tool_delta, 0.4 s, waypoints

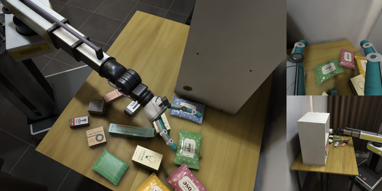R 125 657 248, 73 33 -61, -68 47 -56, 142, tips 0 -82 147, 71 41 147, -98 56 127. Camera 1593, 0 86 51, 100 0 0

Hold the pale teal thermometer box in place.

R499538431497504501500t500500500i500500500m500500500
